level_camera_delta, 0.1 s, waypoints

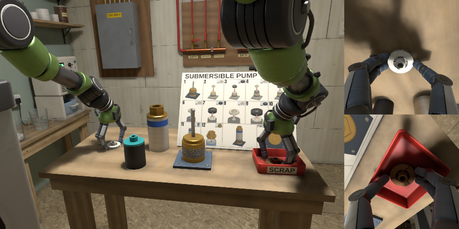R 307 352 653, 0 100 0, 51 0 -86, 55, tips 0 -36 145, 12 36 146, -12 36 146. L -248 360 846, 0 100 0, 65 0 76, 50, tips 0 33 146, 12 -34 147, -12 -35 147. Base. Camera 1177, -1 29 96, 100 4 0

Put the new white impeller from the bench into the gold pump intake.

R498464496500501500504t500498500i500501500m500502500 L501501499500501499483t500484495i500511498m500514497 B500500500
